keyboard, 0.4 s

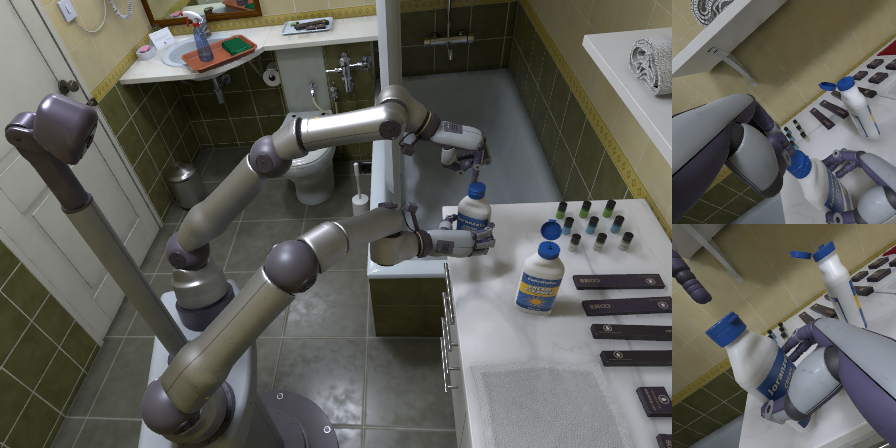R 233 817 806, 52 35 78, 83 0 -56, 76, tips 17 5 137, 27 98 138, 5 97 138, -15 89 134. L 231 673 815, 29 95 -6, -94 30 18, 0, tips 23 -48 89, 22 -51 137, 6 -36 99, -11 -31 88. Camera 922, -9 69 72, 99 13 0

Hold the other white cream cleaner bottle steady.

R> a19 r1 s28 z23 thumb 0 -14 -1 index 1 12 0 middle 0 14 0 ring -2 20 0 L> a21 r32 w5 k1 l5 index 0 -1 0
